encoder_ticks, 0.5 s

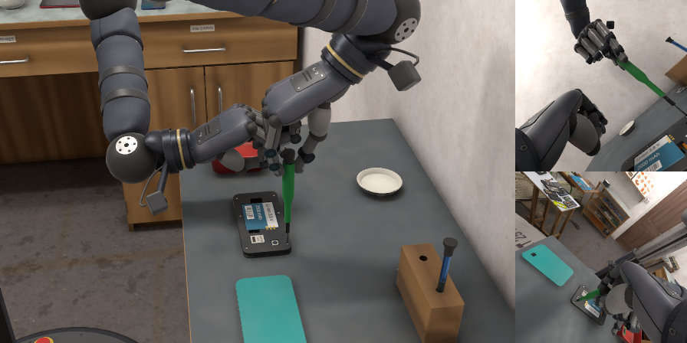R joints 75 15 -104 55 106 -102 -159, 500 -150 1019, -6 5 -100, -95 -31 4, 1, tips 14 38 124, 15 62 125, 7 45 62, -10 43 56, -21 40 52. L joints 21 -2 -84 60 -76 -89 106, 489 -36 961, 83 26 -49, -51 2 -86, 0, tips 21 -44 81, 17 -48 124, 6 -44 74, -10 -40 66, -23 -38 60. Torso joints 920. Base. Camera 509 -868 1489, -6 83 -56, 100 7 -1
2900,2215,865,2668,3257,884,239,1,14,38,124,15,62,125,7,45,62,-10,43,56,-21,40,52,2283,2025,1093,2730,1182,1040,3253,0,21,-44,81,17,-48,124,6,-44,74,-10,-40,66,-23,-38,60,920,0,0,2048

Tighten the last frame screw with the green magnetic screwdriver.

2870,2283,926,2678,3339,961,454,0,17,56,117,18,43,118,7,44,63,-10,42,57,-20,40,53,2283,2023,1093,2724,1182,1041,3257,0,21,-44,81,17,-48,125,6,-44,75,-10,-40,66,-23,-38,60,921,0,0,2048
